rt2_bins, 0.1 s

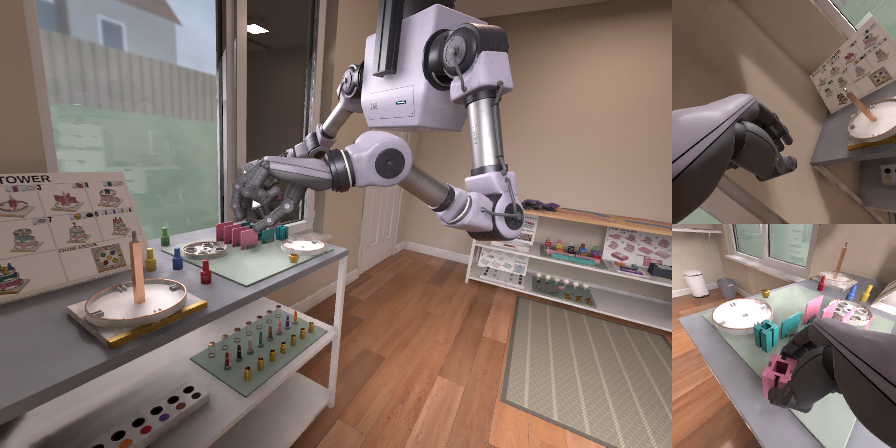R 226 -539 60, -42 27 -87, 55 84 -1, 34, tips 15 21 124, 23 70 125, 5 70 125, -11 40 66, -27 38 59. L 502 260 272, 56 -10 -82, -72 42 -55, 16, tips 15 -31 125, 22 -62 125, 5 -62 125, -11 -40 66, -27 -38 60. Base. Camera 609 731 390, -46 -85 -24, -89 46 8

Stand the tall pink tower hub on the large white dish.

0 128 128 134 128 128 128 214 130 137 124 128 123 127 128 124 126 128 128 127 128 128 128 128 128 128 128 128 128 214 128 128 128 128 128 128 128 128 128 128 128 128 128 128 128 128 128 128
